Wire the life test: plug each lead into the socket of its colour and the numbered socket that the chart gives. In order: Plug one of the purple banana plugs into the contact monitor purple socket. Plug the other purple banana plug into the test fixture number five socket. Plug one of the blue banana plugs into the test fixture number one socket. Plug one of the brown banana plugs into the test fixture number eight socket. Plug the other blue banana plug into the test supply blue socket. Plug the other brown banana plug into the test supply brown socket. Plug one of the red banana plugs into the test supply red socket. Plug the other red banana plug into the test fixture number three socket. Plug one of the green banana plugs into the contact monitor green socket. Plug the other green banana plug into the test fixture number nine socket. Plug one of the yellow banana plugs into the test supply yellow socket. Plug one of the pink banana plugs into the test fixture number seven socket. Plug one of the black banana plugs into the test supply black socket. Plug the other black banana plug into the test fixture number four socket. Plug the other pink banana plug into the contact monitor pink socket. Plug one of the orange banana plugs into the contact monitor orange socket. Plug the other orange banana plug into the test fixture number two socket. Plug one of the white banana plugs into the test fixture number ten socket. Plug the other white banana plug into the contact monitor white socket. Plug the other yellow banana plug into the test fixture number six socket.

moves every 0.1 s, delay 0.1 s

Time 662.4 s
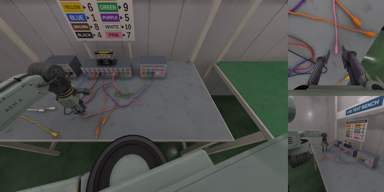C552 R420616314500600500530500405036e413551224 E482552

R501512500500501500500
R501521500
R501526499501502499500
R501522500
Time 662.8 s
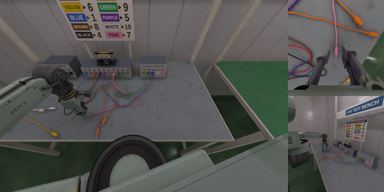C552 R420621314500600500529500404036e412553224 E482552

R500514500
R500507500500500501467
R500503500
R500501500
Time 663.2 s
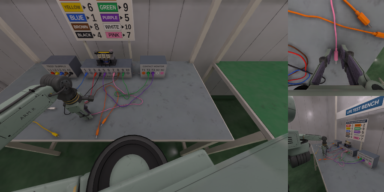C552 R420628313500600500528500404023e411557224 E482552

hold
hold
R500492500
R501482500e503489500
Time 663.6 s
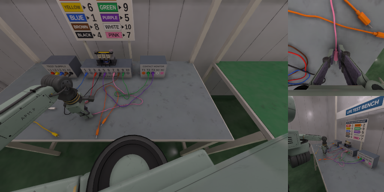C552 R420628313500600500528500404011e411557224 E482552

R506468502500503500500e504483502
R514460505499507500500e504480507
R529467511499515500500e501484515
R542479515500521500500e499489524
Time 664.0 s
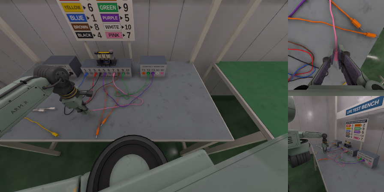C552 R424614315500600500521500402011e413550226 E482552

R552487519500526500500e496494531
R554491519500528499500e496497538
R556493520500528499500e497498543
R555494520500528499500e500497547
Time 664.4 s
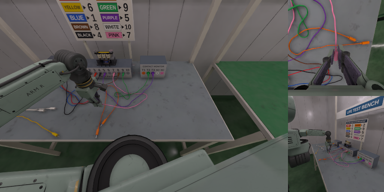C552 R446608323500600500483500402011e411547242 E482552

R556494520500528499500e502497549
R555493520500528499500e506497552
R554495522500527500500e509498554
R555496525501526500500e515499559
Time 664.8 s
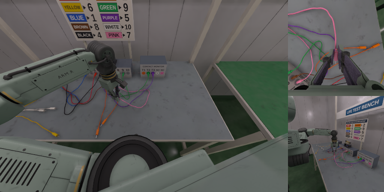C552 R467606330500600499449499414011e413546258 E482552

R553498528501524499500e516514563
R552500531501523499500e521519565
R553503535501522500500e528513563
R552504536501521500500e536504557
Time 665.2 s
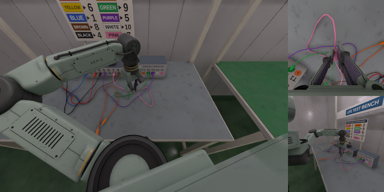C552 R490605342500600500421500439011e420550286 E482552

R551504536501521500500e538504551
R549504537501520500500e540505546
R550504537501520500500e543507543
R551504538502521499500e547507540
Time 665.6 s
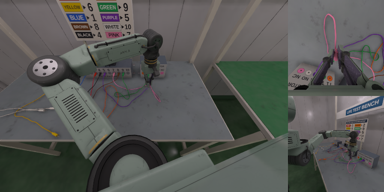C552 R514607360499600500405499470011e442552314 E482552

R546507539502519499500e546508534
R538511538502516500500e542511528
R526516535502511500500e533514521
R515519532501506499500e523513514
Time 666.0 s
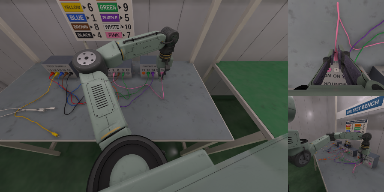C552 R532609374500600500400500494011e456555325 E482552

R506518526501502499500
R500514518
R498507510
R498502504501500500500
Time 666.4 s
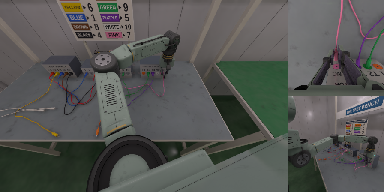C552 R536617385500600501400500499011e464561329 E482552

hold
R499500500
hold
hold
hold
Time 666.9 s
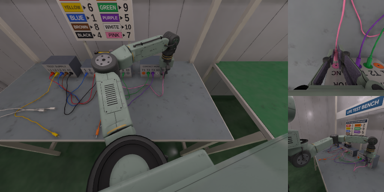C552 R536617386500600502400500500011e464561329 E482552

hold
R500500503
R499500505500499500500
R499501506
R500500506
R501500506
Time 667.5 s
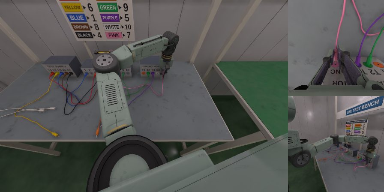C552 R535617387500600502400500499011e465561330 E482552

R500500506
R500500506
R499500508
R500500508
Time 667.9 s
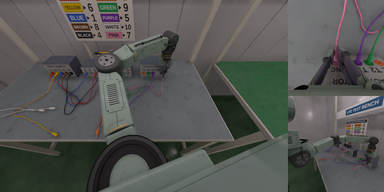C552 R536617390500600501400500499011e467562331 E482552

R500500508
R500500510
R499501511
R499501511
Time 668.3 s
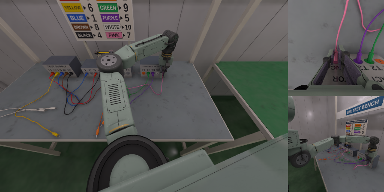C552 R536617391500600500400500499011e469562331 E482552

R499501512
R499501514
R499500515
R500501501500500500500
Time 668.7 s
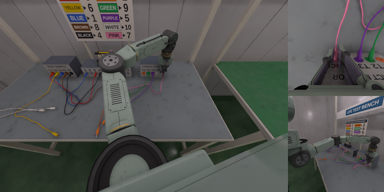C552 R536618393500600499400500499012e470563332 E482552

R500501501502500500500
hold
hold
hold
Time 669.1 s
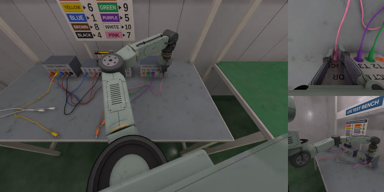C552 R536618392500600499400500499011e470563332 E482552

hold
R499500501503500499500
R499500500
hold
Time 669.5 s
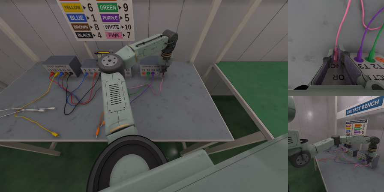C552 R536618392500600501400500499011e468563331 E482552

hold
R499499501501500501512
hold
hold
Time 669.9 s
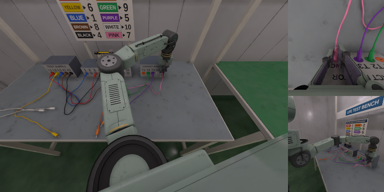C552 R535617392500600502400500499016e468563331 E482552

hold
hold
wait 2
R500494495499500500500
R500486489499499500513
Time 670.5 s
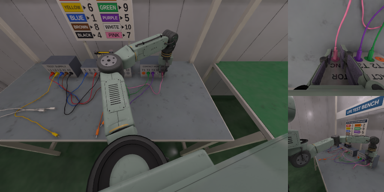C552 R535617392500600502400500499023e468562331 E482552

R495478481499495500500
R488475473499489500500e479482488
R476483468499480500500e467483482
R467492466500472500500e459489477
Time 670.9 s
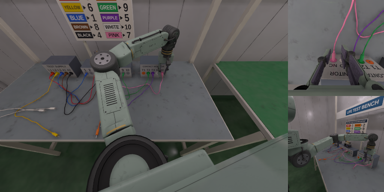C552 R532608383499600501401500488037e459556326 E482552

R461498465499467500500e455491472
R460501465499465499500e457492470
R460501466499465499500e459492467
R460501465499465500500e462491464
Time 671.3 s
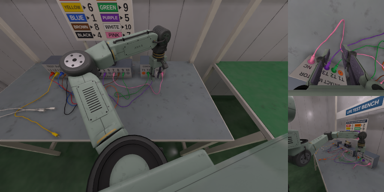C552 R518607370500600501414500448036e445553317 E482552

R460501466499466500500e464491461
R460501466499466500500e467491459
R460500465499465500500e469490455
R460500465499465500500e472491453
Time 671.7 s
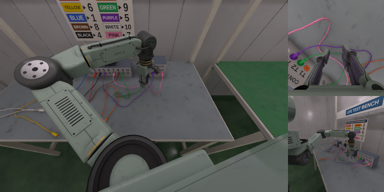C552 R499608353500600501456501410036e426548295 E482552

R459501465499465500500e474491449
R459501465499465500500e477491446
R459501465500465500500e481492443
R460500465500466500500e485493442
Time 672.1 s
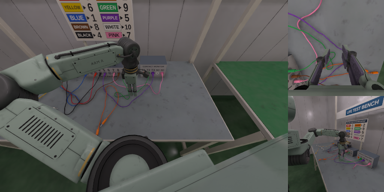C552 R484608340500600501499501400036e418545278 E482552

R461500466499466500500e490494443
R460501466499466500500e494494440
R459504465499467500500
R460507465499469500500
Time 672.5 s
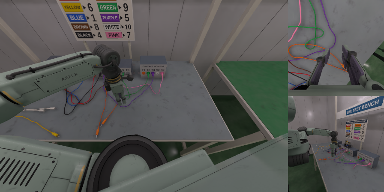C552 R467608325500600501549501413036e413543252 E482552

R461512467500473500500
R465516470500479500500
R474515477499486500500
R484510487499492501500
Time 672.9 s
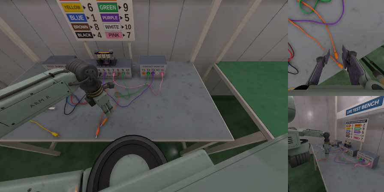C552 R451613311500600501579500439036e414545227 E482552

R493505494
R498502498
R500500500500500500500
hold
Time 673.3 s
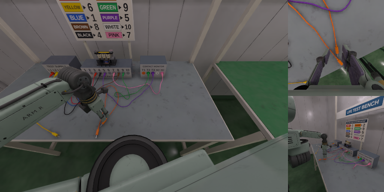C552 R446616307500600500583501445036e415547222 E482552

hold
hold
R500505500500502500491e500499501
R500511499500503500500
R501521498500504500500
